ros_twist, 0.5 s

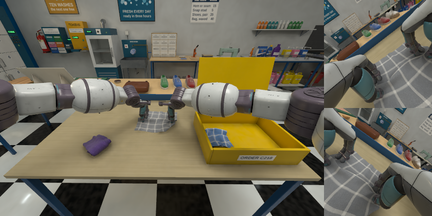R 919 -67 21, 0 0 -100, 100 3 0, 9, tips 21 38 153, 34 66 155, 9 67 154. L 934 124 20, -1 -1 -100, -99 16 1, 23, tips 21 -33 153, 33 -77 154, 9 -76 154. Base. Head 0 32. Camera 244 0 520, 85 0 -52, 0 -100 0

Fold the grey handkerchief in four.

right_twist: {linear: {x: 0.000, y: 0.000, z: 0.000}, angular: {x: 0.00, y: 0.00, z: 0.00}}
right_gripper: {position: 0.000}
right_thumb: {thumb_x: 0.000, thumb_y: 0.015, thumb_z: 0.002}
right_index: {index_x: 0.000, index_y: -0.006, index_z: 0.000}
right_middle: {middle_x: 0.000, middle_y: -0.009, middle_z: 0.001}
left_twist: {linear: {x: 0.000, y: 0.000, z: 0.000}, angular: {x: 0.00, y: 0.00, z: 0.00}}
left_gripper: {position: 0.007}
left_thumb: {thumb_x: 0.000, thumb_y: -0.011, thumb_z: 0.001}
left_index: {index_x: 0.000, index_y: 0.015, index_z: 0.000}
left_middle: {middle_x: 0.000, middle_y: 0.013, middle_z: 0.000}
cmd_vel: {linear: {x: 0.000, y: 0.000}, angular: {z: 0.000}}
head: {pan: 0.00, tilt: 0.00}
